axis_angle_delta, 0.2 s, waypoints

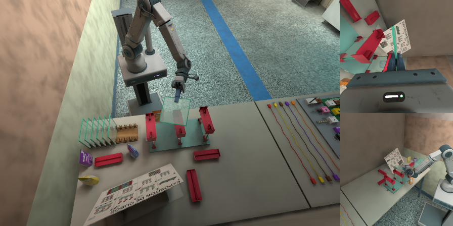R 601 125 1147, 81 -51 -30, 18 -27 95, 4. Base. Camera 1059 -78 1825, -50 17 -85, 35 94 -1

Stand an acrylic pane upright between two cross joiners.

position: 1.5 5.6 -3.3; rotation: -0.52 -0.51 0.69 16.0; gripper: 0.0
base: 0.0 0.0 0.0
